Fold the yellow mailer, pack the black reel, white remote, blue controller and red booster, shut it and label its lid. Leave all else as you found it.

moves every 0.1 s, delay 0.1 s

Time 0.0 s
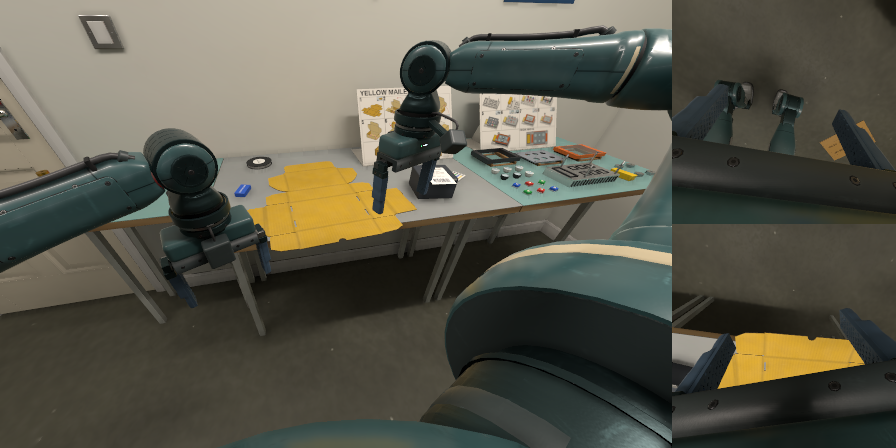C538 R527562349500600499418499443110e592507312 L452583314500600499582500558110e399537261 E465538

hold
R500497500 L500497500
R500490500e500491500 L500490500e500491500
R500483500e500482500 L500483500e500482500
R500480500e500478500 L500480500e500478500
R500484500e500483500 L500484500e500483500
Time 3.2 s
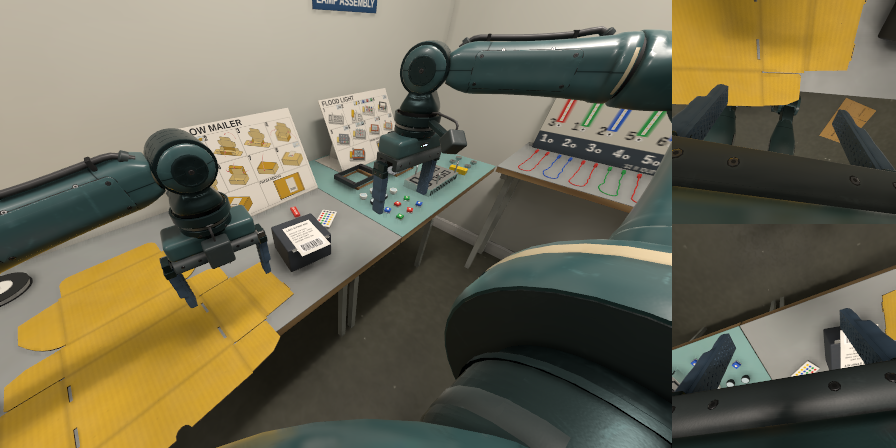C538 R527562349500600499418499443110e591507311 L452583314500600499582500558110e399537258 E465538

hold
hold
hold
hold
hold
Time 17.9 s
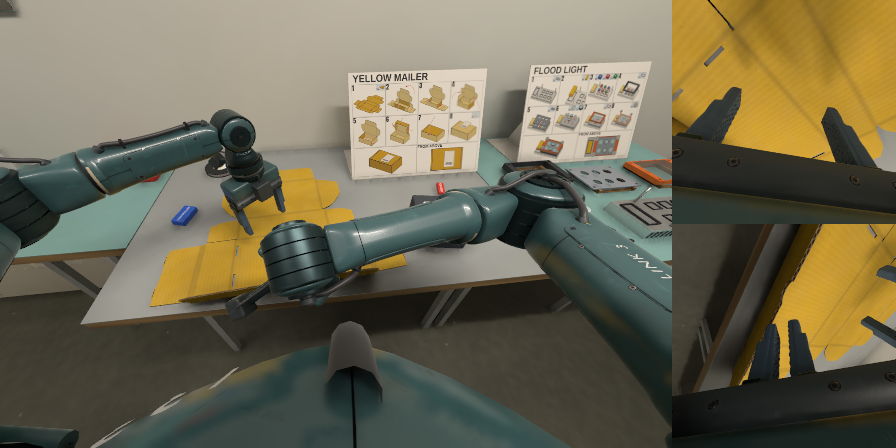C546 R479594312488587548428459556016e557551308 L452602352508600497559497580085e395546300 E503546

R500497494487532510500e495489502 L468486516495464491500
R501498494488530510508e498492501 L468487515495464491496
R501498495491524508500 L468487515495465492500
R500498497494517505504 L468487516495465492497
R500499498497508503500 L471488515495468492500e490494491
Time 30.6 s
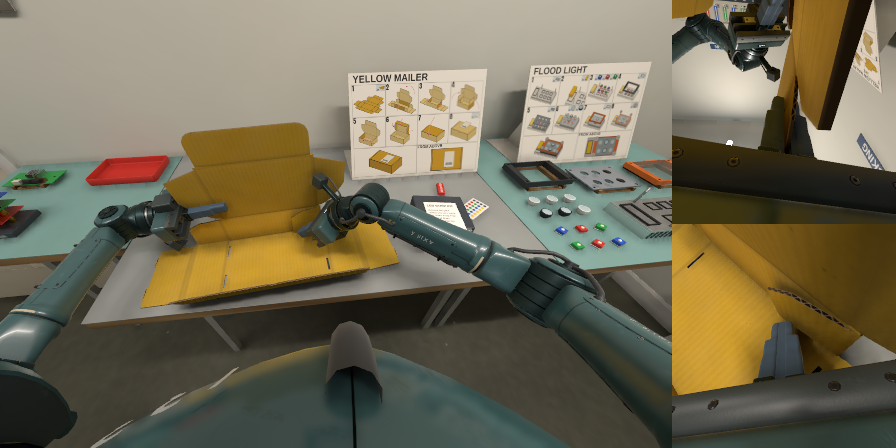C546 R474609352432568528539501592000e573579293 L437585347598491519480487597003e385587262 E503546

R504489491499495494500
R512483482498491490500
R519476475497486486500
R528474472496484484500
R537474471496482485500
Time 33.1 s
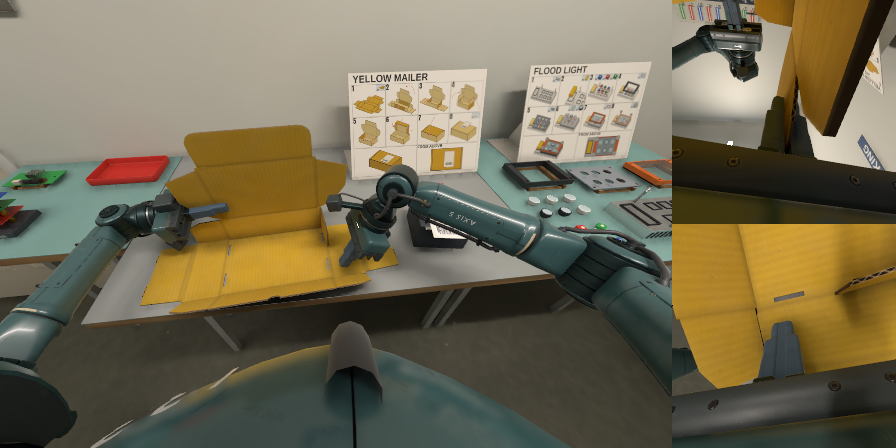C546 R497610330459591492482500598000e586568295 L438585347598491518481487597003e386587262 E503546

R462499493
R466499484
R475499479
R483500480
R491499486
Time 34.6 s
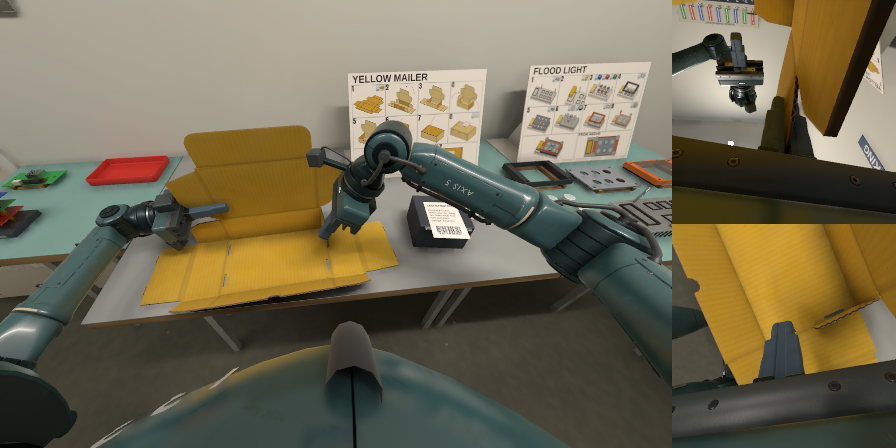C546 R489588331452588502504500600000e580562300 L438585347598491517482487597003e386587262 E503546

hold
R500500500
R500501500500500500500
R501501499
R506501493
R513502485
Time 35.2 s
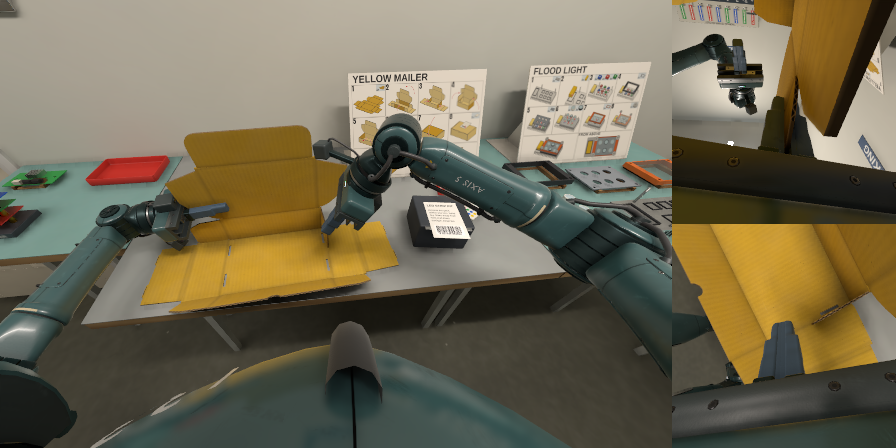C546 R490586331451587504508500600000e582561299 L438585347598491517482487597003e386587262 E503546

R522504474501500500500
R528506465502499500500
R528509461507495499500
R524513462513491498500
R521517464518488496500
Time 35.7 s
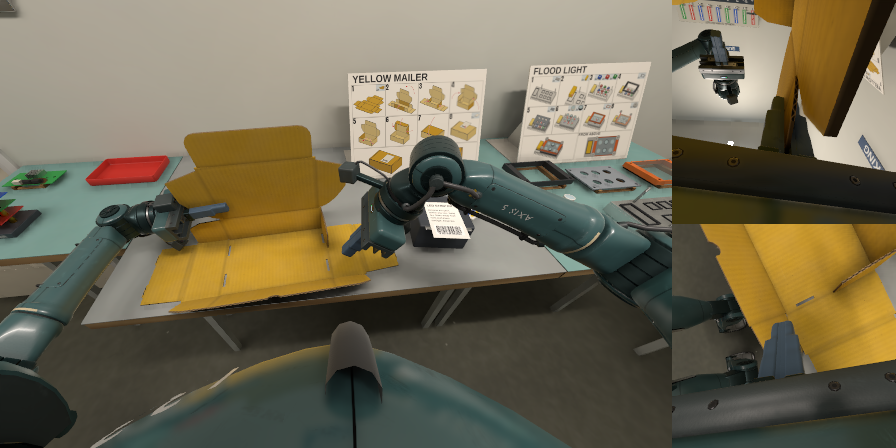C546 R500588320451587506507497600000e596563291 L438585347598491517482487597003e386587262 E503546

R517518468520487496500
R512522477517488497500
R507526488512491498500
R502529503506496499500
R498528515
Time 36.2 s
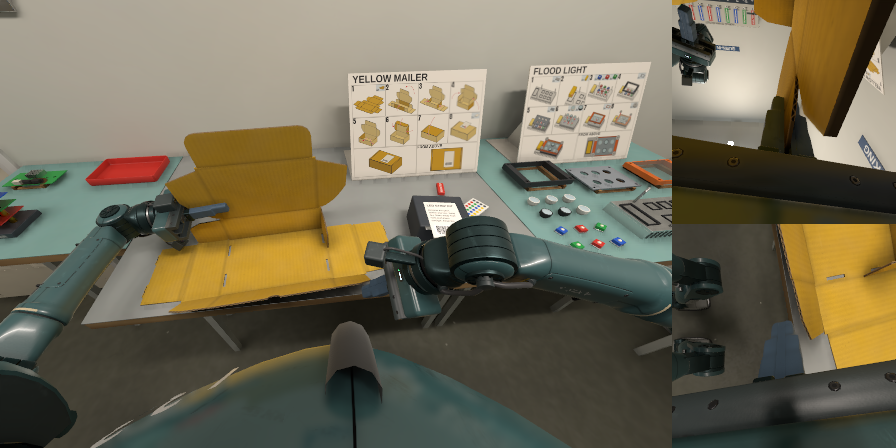C546 R509599304453585523485466593000e608567278 L438585347598491517482487597003e386587262 E503546

R495521525
R493512531
R490503535
R488498536500500499500
R482500535
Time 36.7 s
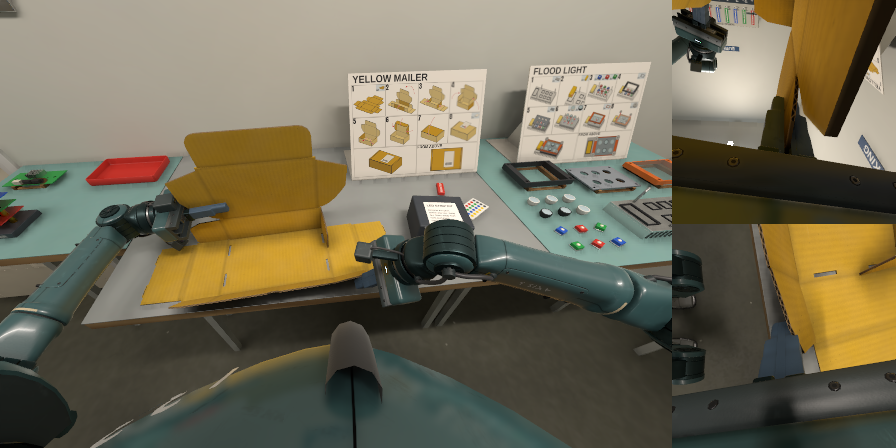C546 R506607316452584525484464592000e604570281 L438585347598491517481487597003e386587262 E503546

R474505531499500499500
R466508523
R464498513
R464497501
R465500491
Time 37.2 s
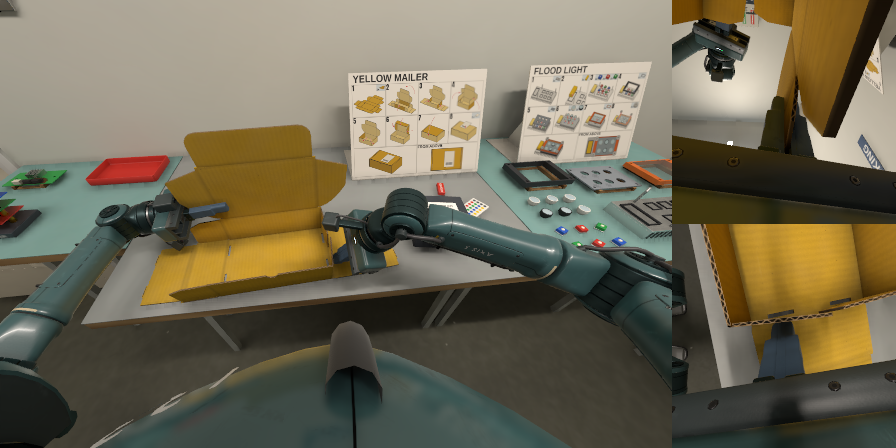C546 R493606329453585524483465592000e589571291 L438585347598491517482487597003e386587262 E503546

R470503483
R476506480
R485506482
R491504486500500501500
R497501493
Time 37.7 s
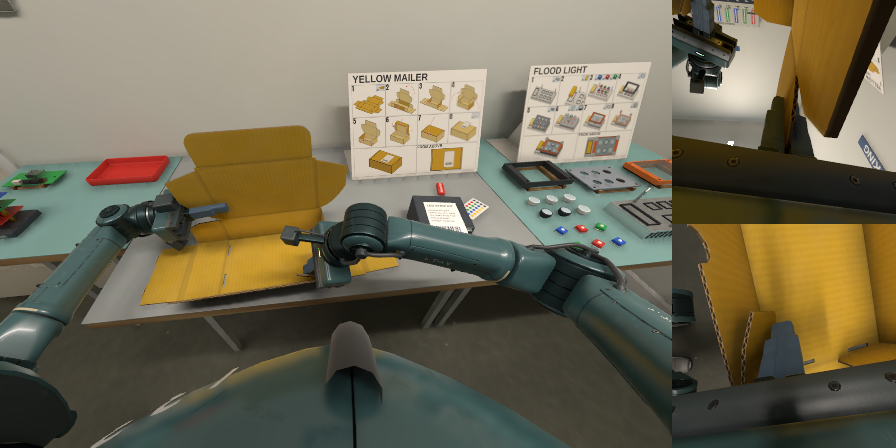C546 R480608322453585524483465592000e578574295 L438585347598491517482487597003e386587262 E503546

R500496499
R505487506
R509476513
R512465517
R513460517499501500500
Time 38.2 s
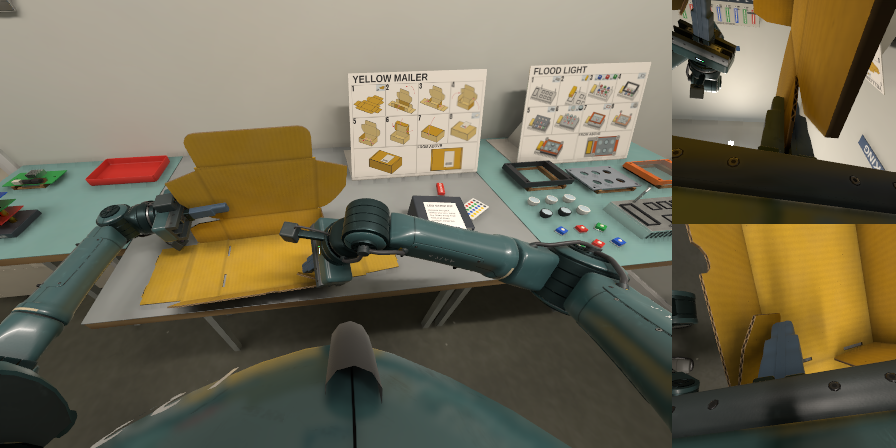C546 R480603322453585524484464592000e579572296 L438585347598491517482487597003e386587262 E503546

R512460515497504501500
R511466512493508502500
R510476508489513504500
R509485506485517506500
R508491504483519506500
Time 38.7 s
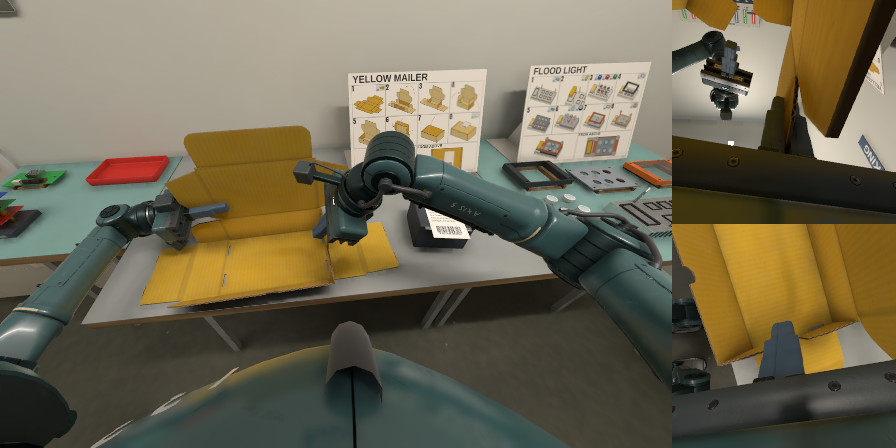C546 R486585329452585522495473596000e581563299 L438585347598491517482487597003e386587262 E503546

R508493504483519506500
R506495503487515505500
R504497502491511504500
R502498501495506502500
hold
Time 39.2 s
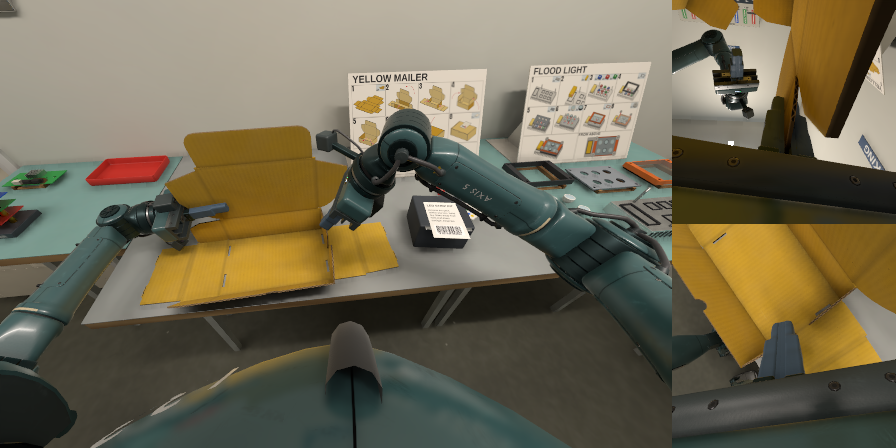C546 R490581331449585514524499597000e582564298 L438585347598491517482487597003e386587262 E503546

hold
hold
R500501500502504501500
R500502500503510503500
R501504500505519505500
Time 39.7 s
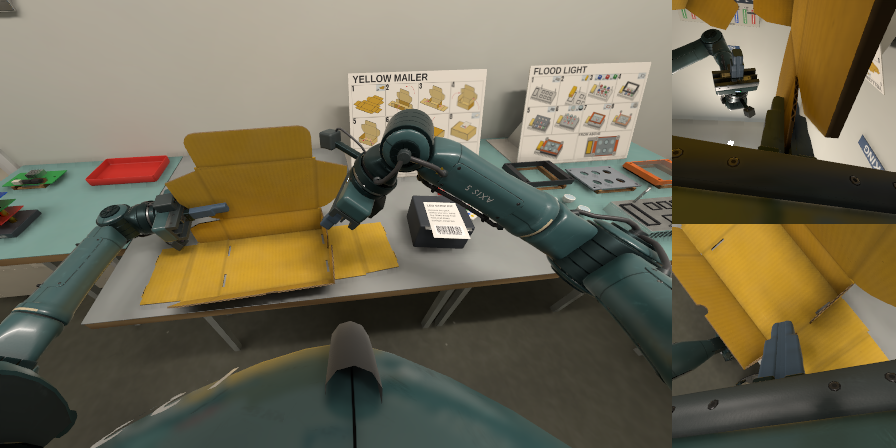C546 R490581331449585515528500596000e583564298 L438585347598491517482487597003e386587262 E503546

R502506500507525507519
R502506500508528507500
R502506500509529508534
R502505500509529508500
R502506500508530508532
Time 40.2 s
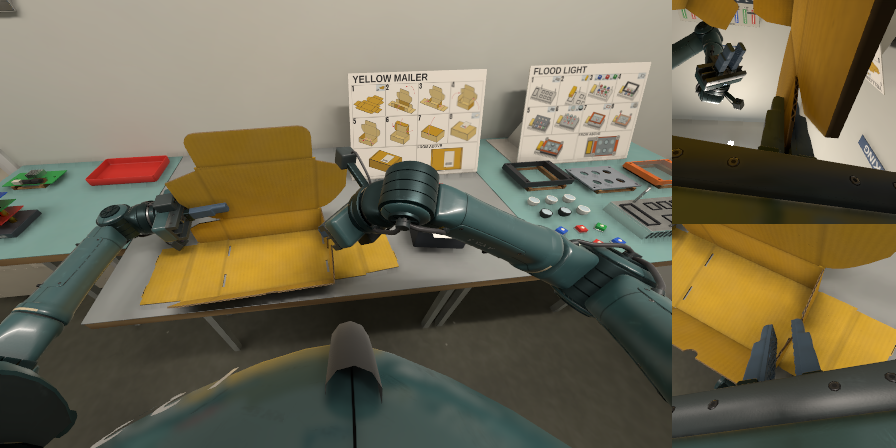C546 R491585330455574549569494572022e585571293 L438585347598491517482487597003e386587262 E503546

R502505500508530508500
R502506500508529508529e481507504
R501508499508526508500e489469523
R501510500507522506526e490441535
R502518500505516504500e487444529
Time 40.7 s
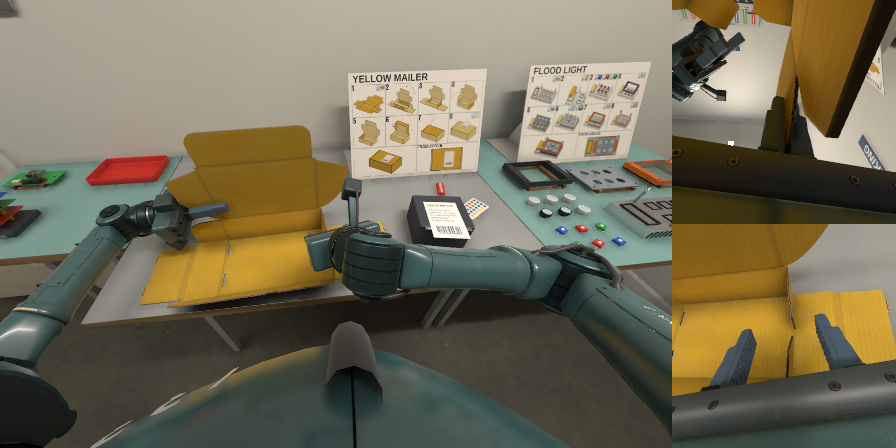C546 R492588330477561576595498530067e577574295 L438585347598491517482487597003e386587262 E503546

R502528498502510503509
R501533497
R500533497
R500525501
R499515507
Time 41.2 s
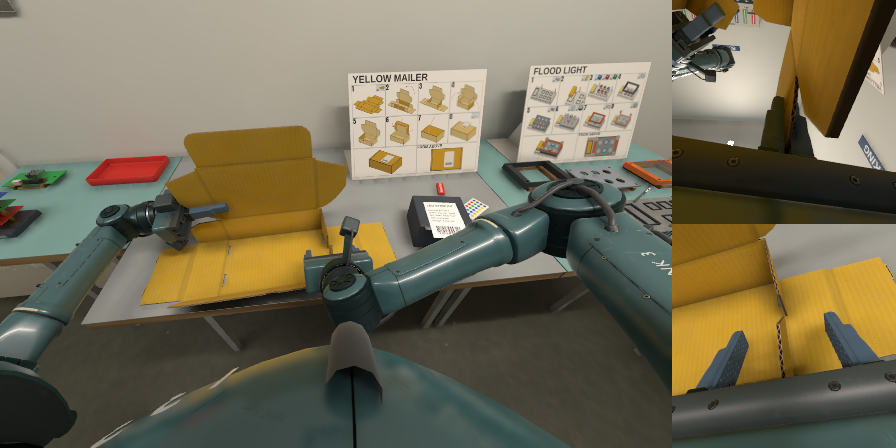C546 R492603329486557581599500517080e570553306 L438585347598491517482487597003e386587262 E503546

R498504513
R497497517
R497493520e500492501
R496495522e499490502
R497498520e498495501
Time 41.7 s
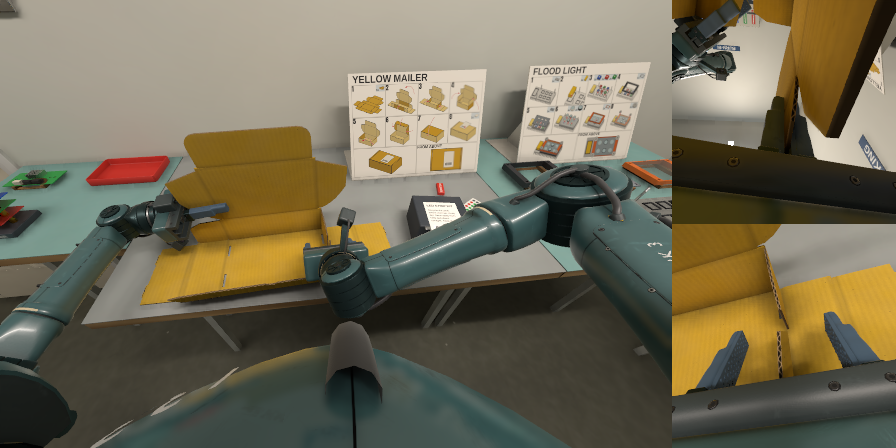C546 R491602337486558580598501517080e569549307 L438585347598491517482487597003e386587263 E503546

R497500516500500499494
R497500510
R497499505500500500480
R497500502
R497500502499500500479
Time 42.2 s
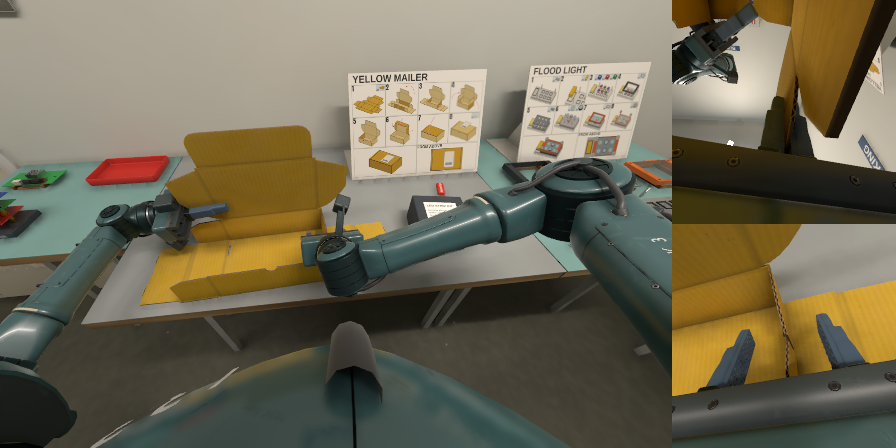C546 R490602342486559580598500517066e568547307 L438585347598491517482487597003e386587262 E503546

R497500502
R497500502499501499479
R497500501
R497500501498500500479
R497500502
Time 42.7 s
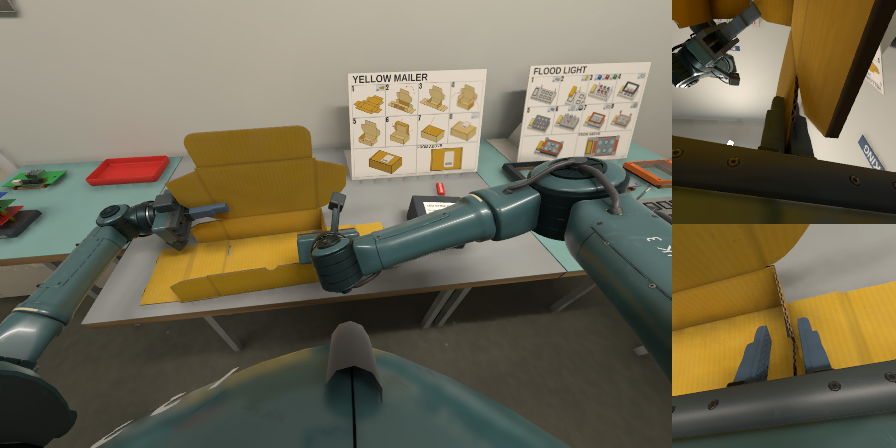C546 R488602343487560579599500517026e567546307 L438585347598491517482487597003e386587262 E503546

R498500502499500500479
hold
R499500501
hold
hold
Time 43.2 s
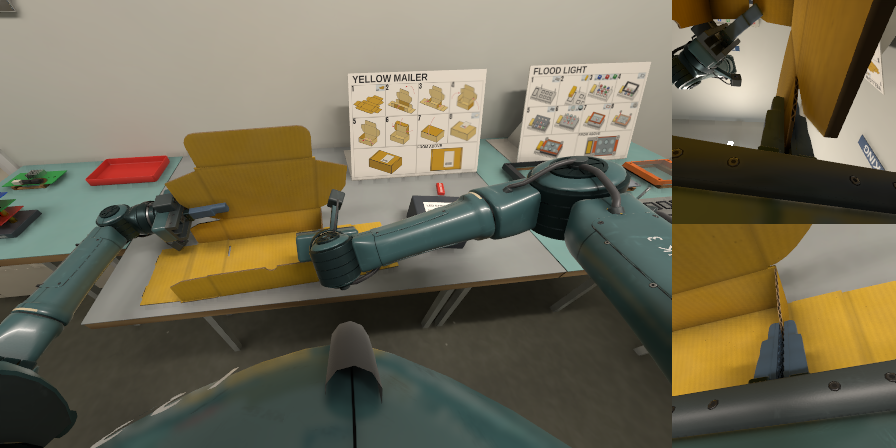C546 R488601343486562578599501517003e567546307 L438585347598491517482487597003e386587262 E503546

L501502500499500500523
hold
hold
L500501501
hold
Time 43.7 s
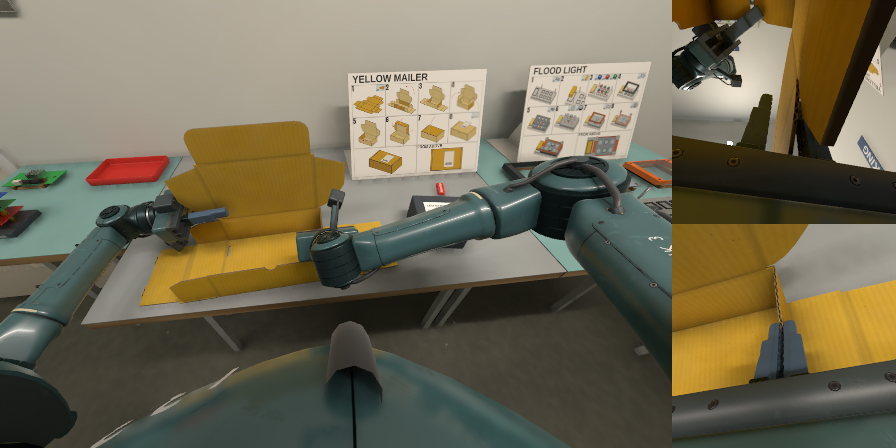C546 R488601343486562578599501517003e567546307 L438586346598491517482488598026e386587262 E503546

L494501500
L486501498
L472501496
L460500494
L454500493500500501500
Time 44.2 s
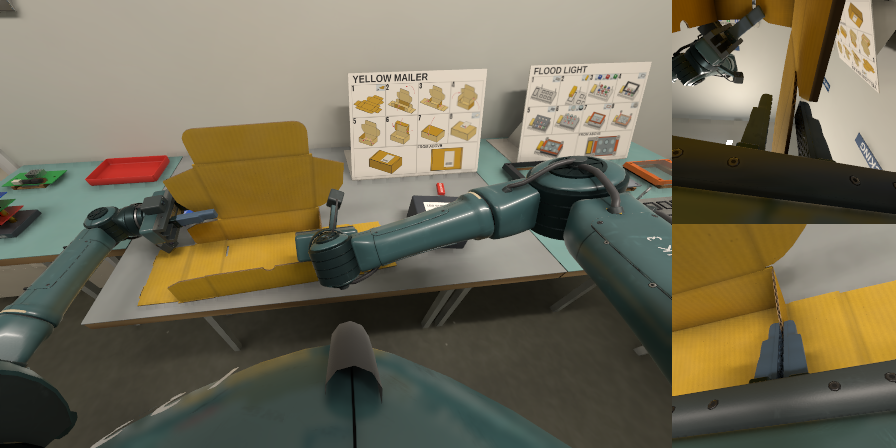C546 R487601343486562578599501517003e566546307 L430586345598491517482488598026e384586261 E503546

L455501493499499503500
L463505496496496508500
L472509499492492514496
L481513503489489519500
L486516505487486523492
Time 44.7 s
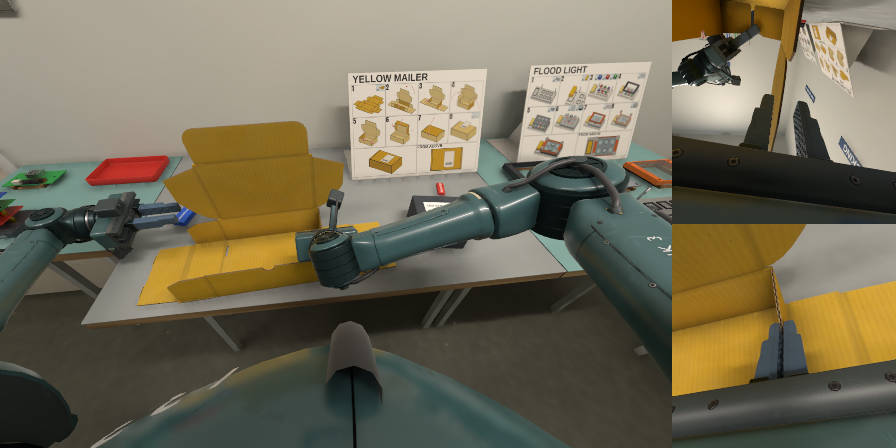C546 R488601343486562578598500517003e566546307 L412588343597503523477491597023e377579258 E503546

L489517506486485525500
L489517505486485525486e478462484
L490516505487487523500
L490514504489488520500
L493509503493492513500
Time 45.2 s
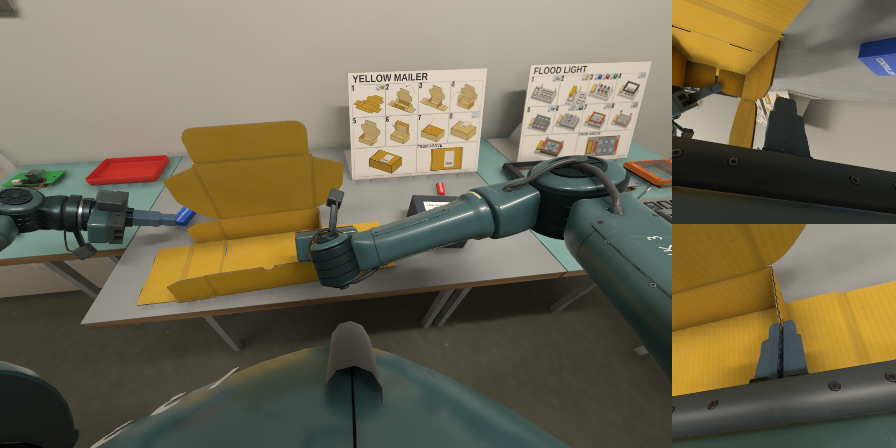C546 R488601343486562578599500517003e566546307 L405596345578549539456500590000e367562249 E503546

L496505502496496507500
L499502501498498503500
hold
hold
hold
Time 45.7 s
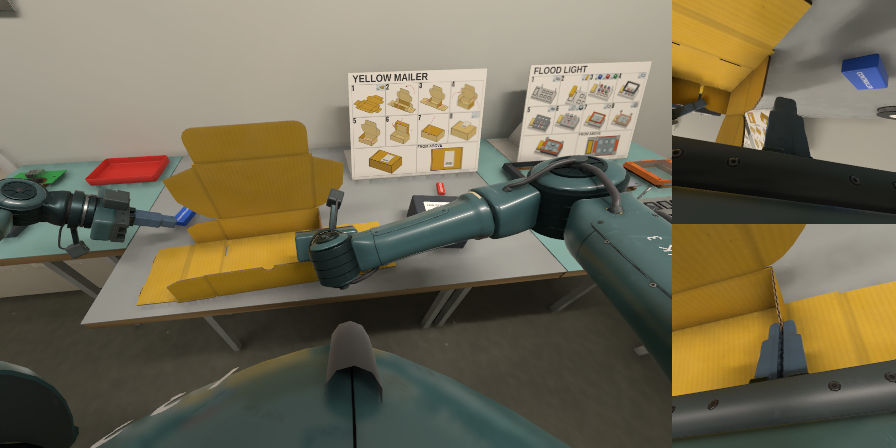C546 R488601343486562578599500517003e566546307 L403599346567562540448500586000e365557249 E503546

L501506504499498503500
L503513507497496506500
L510520511495495508500
L518522511494495508500
L523520503
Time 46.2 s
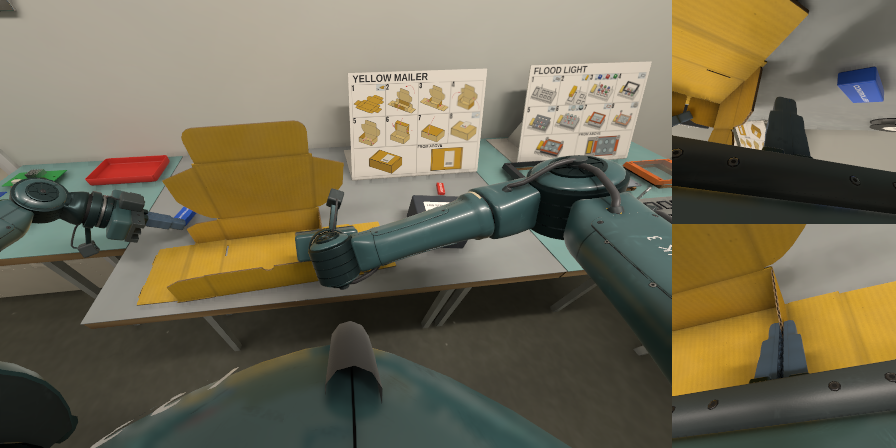C546 R488601343486562578599500517003e566546307 L406605349560569540444500583000e366559252 E503546

L523515491499498502500
L521510477501498499500
L520505469502497498500
L526503469502496498500
L533502475501496498500
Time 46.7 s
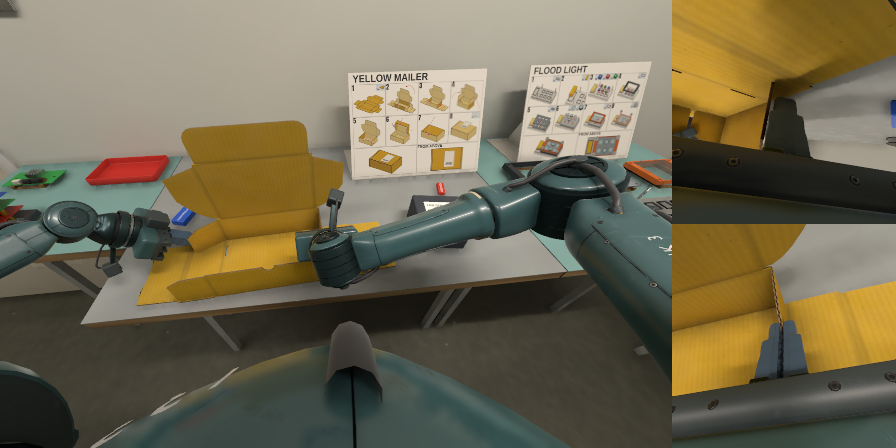C546 R488601343486562578598500517003e567546307 L417610341557570543440500580000e365556248 E503546

L538501487501496498500
L539500499501495498500
L536499513501495499500
L530499521501496499500
L521499524501496499500
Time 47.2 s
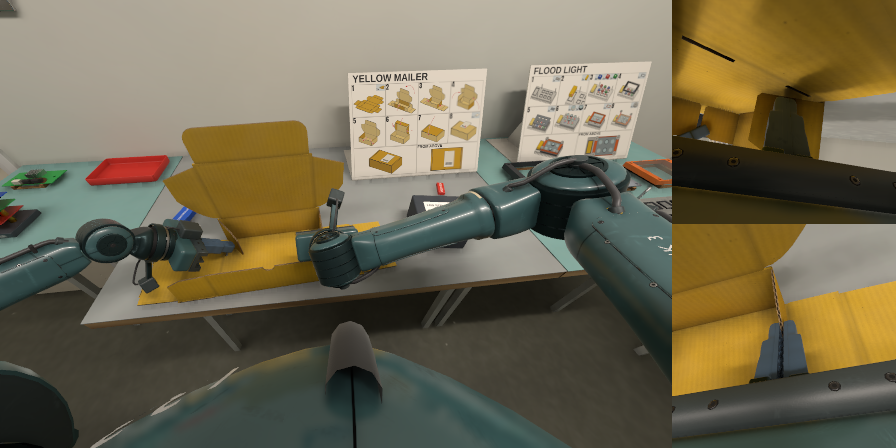C546 R488601343486562578599500517003e567546307 L436611339555568549434499575000e365559248 E503546

L513500520500497499500
L506499513
L502498505499501501500
L499493493497504504500
L496487481495507507500
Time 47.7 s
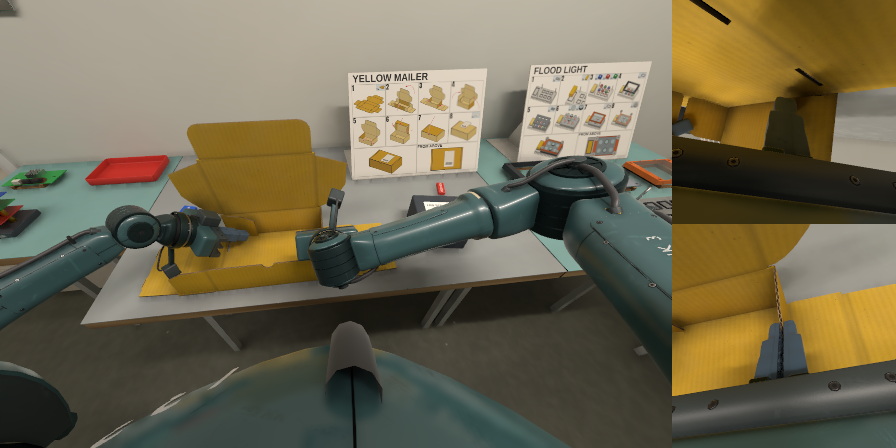C546 R488601343487562578599501516003e566546307 L441610346554568550432500573000e371569255 E503546

L491479471493511510500
L486475464492515513500
L479474460492518513500
L473476456493520512500
L472481451494520510500
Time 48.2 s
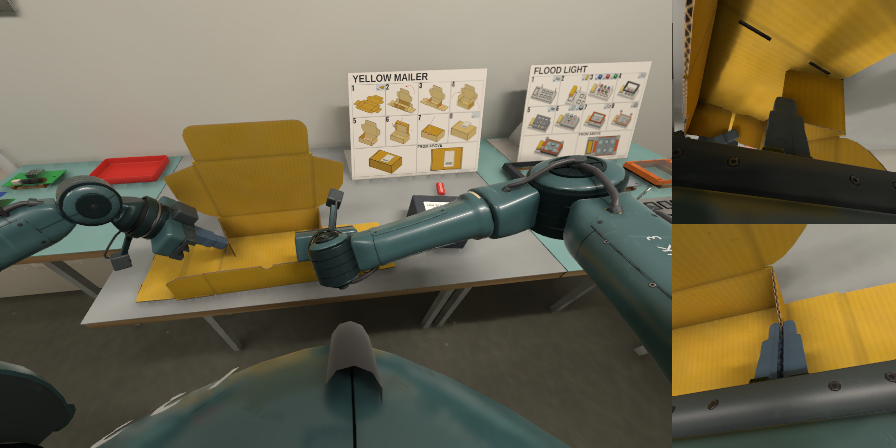C546 R487601343486562578599500517003e566546307 L434599330549583528451499587000e365556253 E503546

L476487449495518508500
L485494465497512505500
L494498485
hold
hold
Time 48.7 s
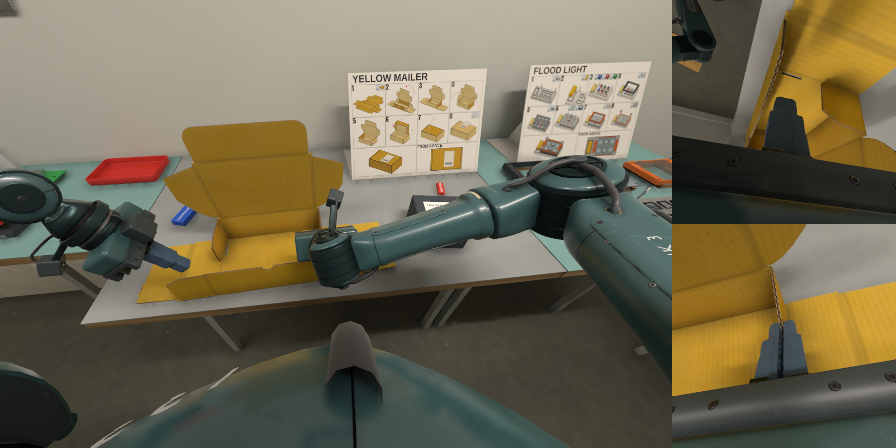C546 R487601343486562578599500517003e566546308 L426594314545588515470499595000e361531243 E503546

hold
hold
L499500500
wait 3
L494503476499505502500
L489507454498510504500
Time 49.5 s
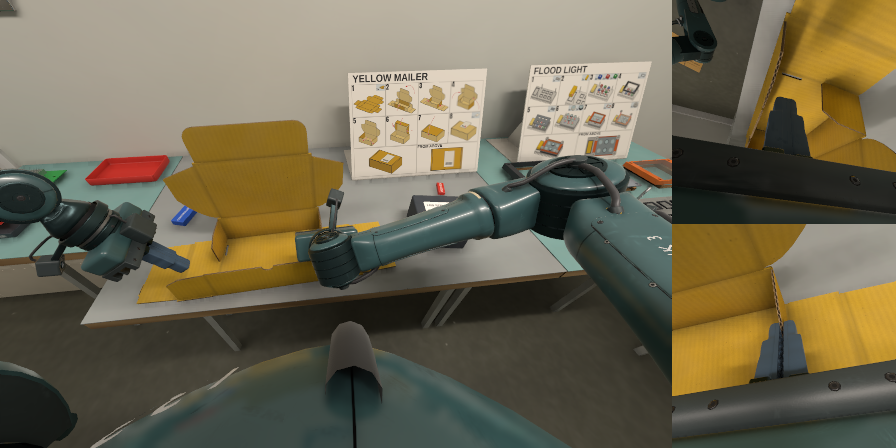C546 R488601343486562578599500517003e566546307 L426594313545588514470500595000e362531243 E503546

L489517454499510504500
L494529472499507502500
L497536494499504501500
L498534513
L498523529
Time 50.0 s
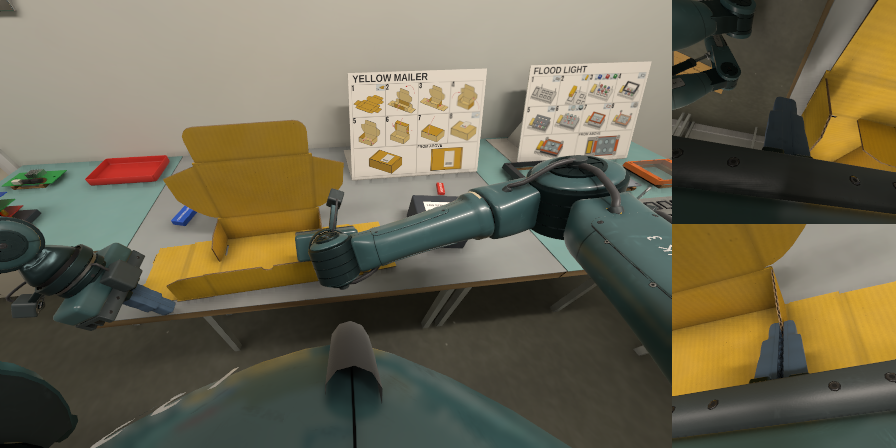C546 R488601343486562578599500517003e566546307 L422604298542591507483500598000e364517238 E503546

L499512538
L505504541501499500500
L513501539e507563522
L524499533e513557527
L533499525
